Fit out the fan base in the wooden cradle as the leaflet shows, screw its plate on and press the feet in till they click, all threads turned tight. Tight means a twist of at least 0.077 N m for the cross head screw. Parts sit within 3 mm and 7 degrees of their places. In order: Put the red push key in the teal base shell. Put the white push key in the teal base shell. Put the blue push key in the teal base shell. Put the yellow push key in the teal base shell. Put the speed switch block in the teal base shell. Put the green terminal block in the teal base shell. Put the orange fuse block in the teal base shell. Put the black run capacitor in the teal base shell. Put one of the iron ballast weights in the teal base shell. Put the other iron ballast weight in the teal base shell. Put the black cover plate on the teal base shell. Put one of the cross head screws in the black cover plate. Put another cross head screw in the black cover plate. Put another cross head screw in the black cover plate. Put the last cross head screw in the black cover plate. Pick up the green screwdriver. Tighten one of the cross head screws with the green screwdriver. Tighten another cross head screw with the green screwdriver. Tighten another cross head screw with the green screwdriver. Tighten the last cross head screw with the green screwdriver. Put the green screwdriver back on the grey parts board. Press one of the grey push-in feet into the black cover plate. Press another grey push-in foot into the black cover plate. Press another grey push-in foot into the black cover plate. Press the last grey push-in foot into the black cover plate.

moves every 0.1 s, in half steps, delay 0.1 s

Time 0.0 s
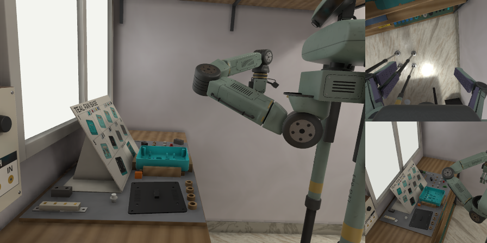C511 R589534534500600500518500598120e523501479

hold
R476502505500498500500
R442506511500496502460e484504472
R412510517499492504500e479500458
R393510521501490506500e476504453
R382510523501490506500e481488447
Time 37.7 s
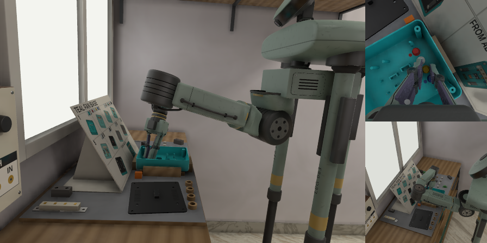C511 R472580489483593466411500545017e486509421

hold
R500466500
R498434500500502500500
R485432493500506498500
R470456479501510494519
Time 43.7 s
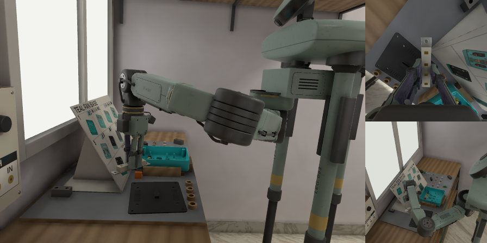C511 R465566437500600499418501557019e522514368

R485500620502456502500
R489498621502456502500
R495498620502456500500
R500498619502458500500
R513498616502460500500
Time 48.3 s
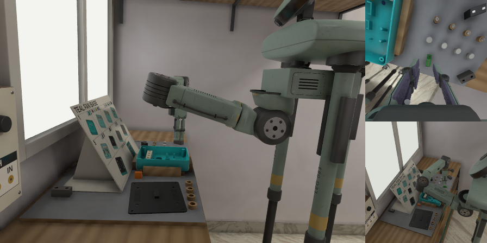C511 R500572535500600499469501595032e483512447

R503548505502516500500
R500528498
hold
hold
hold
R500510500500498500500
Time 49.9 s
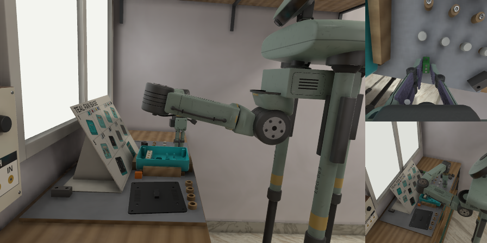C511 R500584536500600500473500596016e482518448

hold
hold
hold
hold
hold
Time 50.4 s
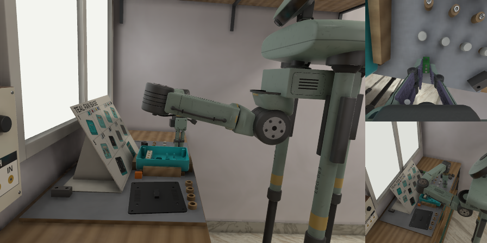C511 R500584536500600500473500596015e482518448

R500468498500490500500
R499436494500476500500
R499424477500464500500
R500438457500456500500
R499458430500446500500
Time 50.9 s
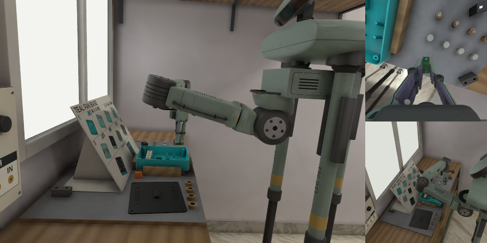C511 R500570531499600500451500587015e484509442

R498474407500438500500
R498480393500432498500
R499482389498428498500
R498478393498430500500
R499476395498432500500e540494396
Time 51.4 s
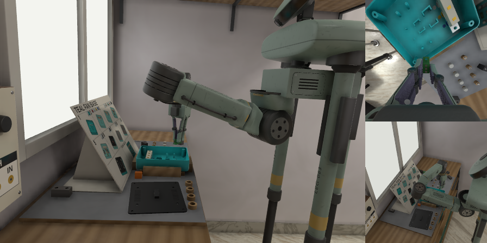C511 R499563504499600500409499542015e491502414

R500486410498442498500e530522412
R499504432498454498500e523524435
R498534456498460500500
R499558477498464500500
R498562489500476500500
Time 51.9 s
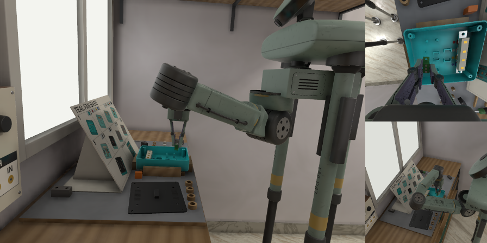C511 R499568488500600499400500499015e497506398

R498550498
R500528500
hold
hold
hold
R500504502
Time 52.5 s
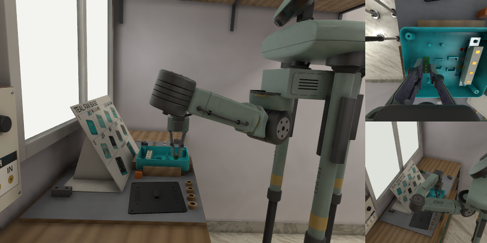C511 R499575487500600500400500495015e496509397

R500510502498500500500
R500512502
R500510500
R500506500
hold
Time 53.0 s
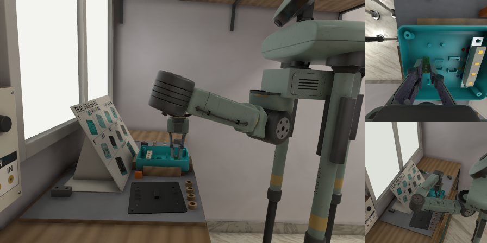C511 R499577488500600499400500495015e495509398

hold
R500506500
R500510500500500500510
R500508500500500500509
hold
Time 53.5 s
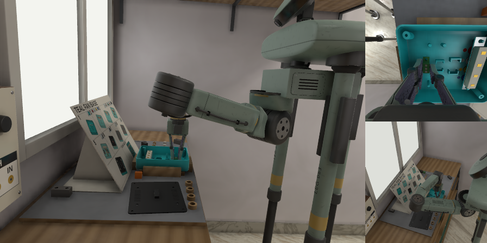C511 R499579488500600499400500495021e495510398

hold
hold
hold
R500466500
R498434498500506500500
R492428490500522500500
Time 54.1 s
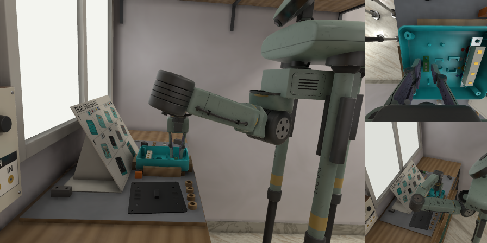C511 R499572488500600499400500496024e496507398

R480442479500540500500
R461468463500554500500
R443490444500566500500
R431502433498576500500
R430502431498580500500
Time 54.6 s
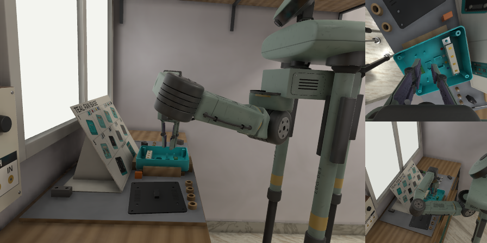C511 R487564476500600500412500547024e501513388

R430500431498584500500e531520456
R430500431500582500500e531508464
R435502436500574500500e523516472
R445510444500566500500e522506476
R461536463498560502500e516500483
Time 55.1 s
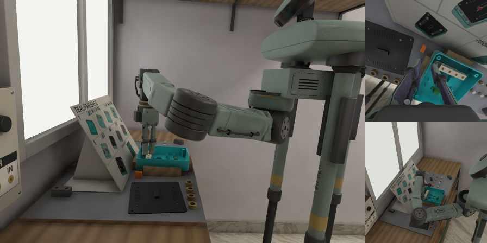C511 R470565459501600501463500593024e508518378

R477560476498556502500e509518486
R490562490500538500500
R497550497500522500500
R502528502
R502510502
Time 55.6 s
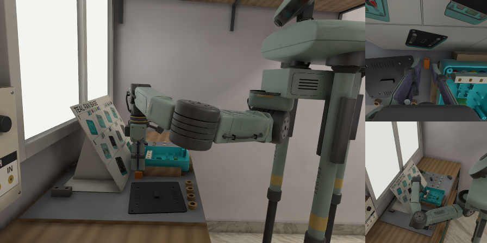C511 R467578456500600500493500600024e509523376

hold
hold
R500510500
R500520500500498500500
R500524500
R500518500
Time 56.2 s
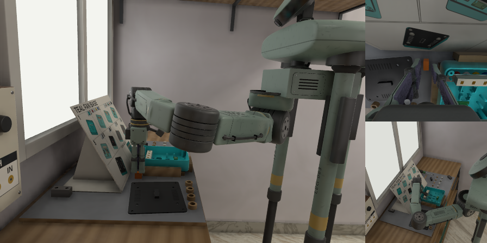C511 R467581456500600500493500600024e509525376

R502510500
hold
hold
R498500500500500500483
hold
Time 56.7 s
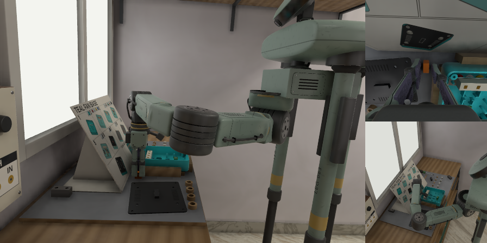C511 R467583456500600500492500600024e509526376

R500500500
hold
hold
hold
hold
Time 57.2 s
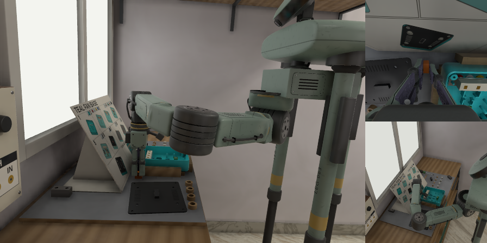C511 R467583456500600500492500600013e509526376

hold
hold
hold
R500468500500494500500
R502434500500484500500
R505414505500462500500
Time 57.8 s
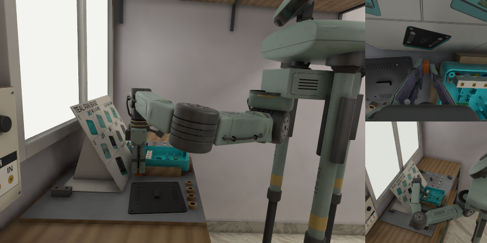C511 R467576456500600500487500599013e509522376

R509416514500442500500
R520440527500438500500
R532470540500442500500
R542492557502436500500
R550500569502426500500
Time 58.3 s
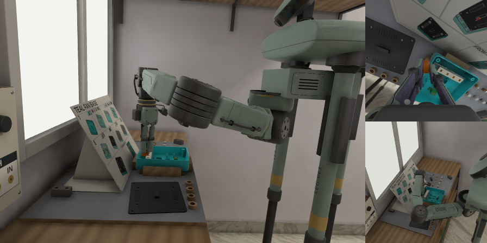C511 R474563465500600500437500577013e508510381

R553502572500420500500
R553500572502422500500
R554500570502426500500e469490546
R549502564502432498500e467498546
R535522547502440498500e478496536
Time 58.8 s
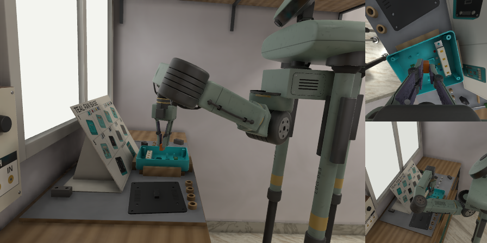C511 R488563483500600500402500520013e501503394

R520542527502452500500
R509548512502470500500
R503544505500486500500
R500526500
hold
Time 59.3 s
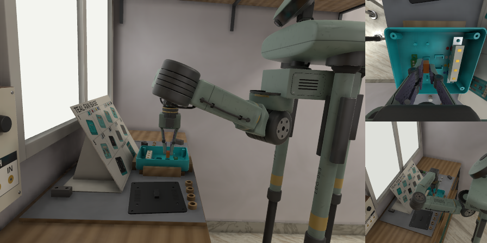C511 R491574487500600500400500495013e498503398

hold
hold
hold
R500506500
R498510500
R498512500
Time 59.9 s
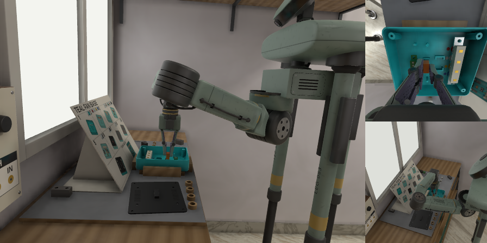C511 R491575487499600500400499495013e498504398

R500510498
R500506498
R500504500500500498500
hold
hold
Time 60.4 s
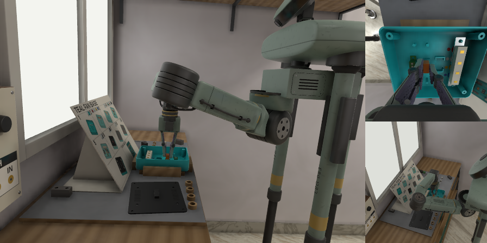C511 R490575487500600500400500495013e498505397

R500498500
R500492500
R500492500
hold
hold
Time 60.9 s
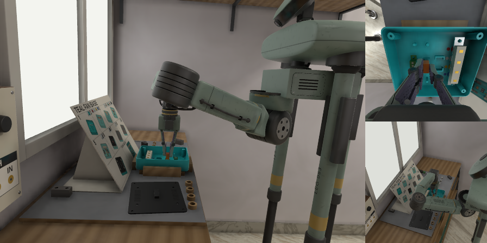C511 R490574487500600500400500495013e498504397

R502502500502500500500
R502506498
R502508498
R500508500
hold
hold
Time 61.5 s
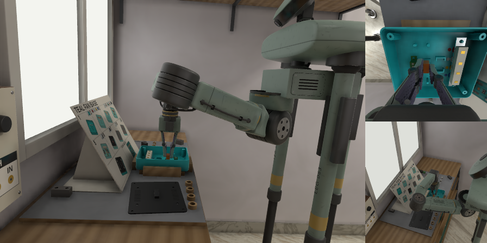C511 R491575487500600501400500495013e498505397

R500500500
R500498500
R500496502
R500498502
R500504502
R500508500
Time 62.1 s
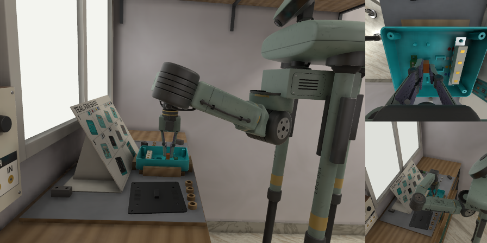C511 R491575487500600501400500495013e498505397

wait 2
R500500500
R500498500
hold
R500498498
R500502498
R500506498
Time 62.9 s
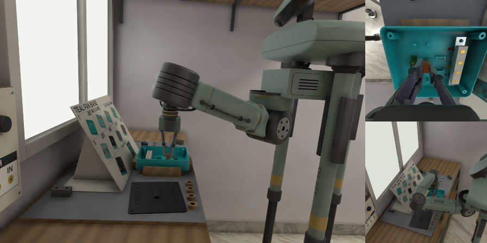C511 R491575487500600501400500495013e498505397

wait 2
R500500500
R500498500
R500496502
R500498502
R500504502
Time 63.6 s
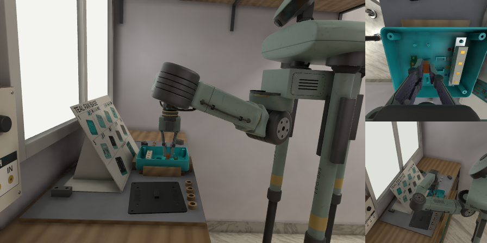C511 R491575487500600501400500495013e498505397

R500508500
hold
hold
R500498500
R500492500
R500492500
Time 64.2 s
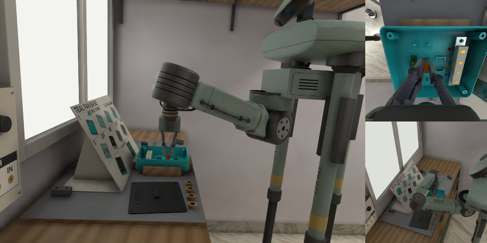C511 R491575487500600501400500495013e498504397

hold
hold
R498502500502500500500
R498506500
R498508500
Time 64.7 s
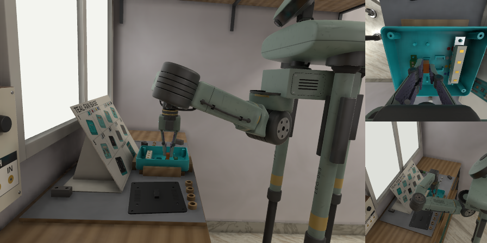C511 R490575487500600502400500495013e498505396

R500508500
hold
hold
R500498502
R500494502
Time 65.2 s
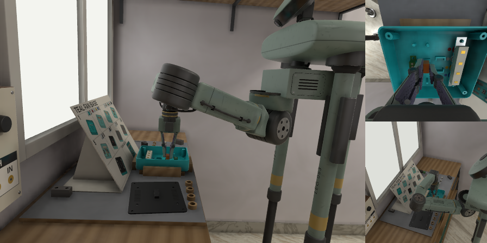C511 R490576487500600502400500495013e498505396

hold
R502498500
R502502500
R500506500
hold
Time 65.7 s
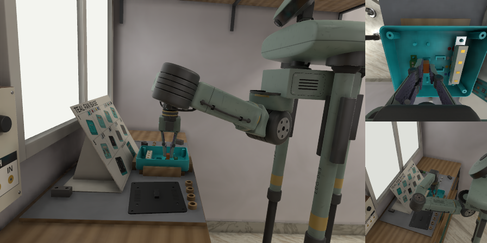C511 R491575487500600502400500495013e498505397

R500504500
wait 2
R500500500
R500498500
R500496498
R502498498
R502504498
R500506500
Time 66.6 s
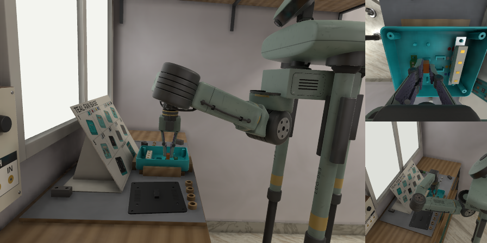C511 R491575487500600502400500495013e498505396

R500504500
hold
R500504500
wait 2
R500500500
R500498500
R498496502
R496498501
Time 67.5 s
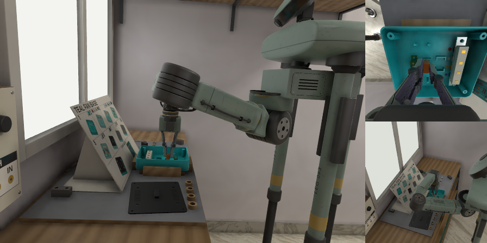C511 R491575487500600502400500495013e498505396

R496504501
R498506502
R500504500
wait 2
R500500500
R500498500
R502496500
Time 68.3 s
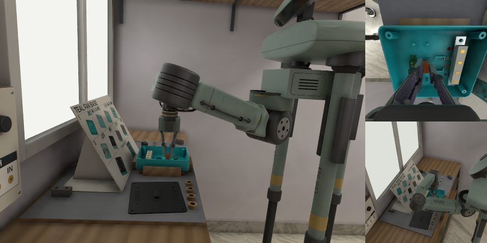C511 R490575487500600502400500495013e498505397

R504498501
R504502501
R502506500
hold
hold
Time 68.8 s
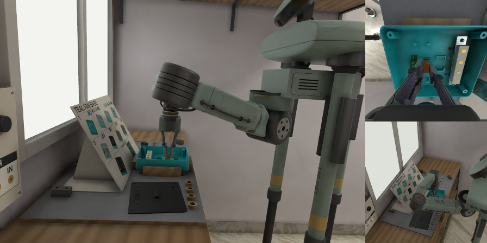C511 R491575487500600502400500495013e498505397

R500500500
R498498500
R497496495
R497498493
R497504495
R498506498
R500504500
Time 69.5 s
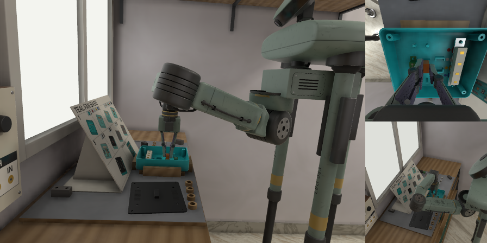C511 R490575486500600502400500495013e498505396

hold
hold
R500496500
R500492500
R500492500
hold
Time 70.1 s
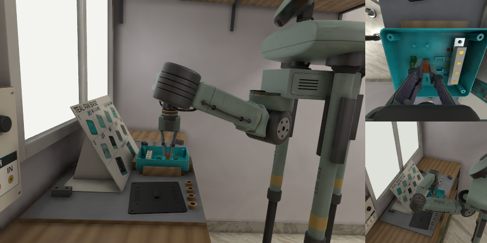C511 R490574486500600502400500495013e499505396

hold
hold
R500502502502500498500
R501506506
R501508506
R501508504
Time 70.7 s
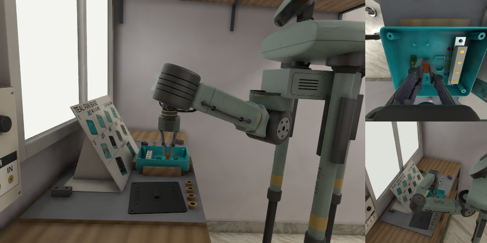C511 R490575487501600503400501495013e498505396

hold
hold
R500500500
R500496500
R497496497
R495498497
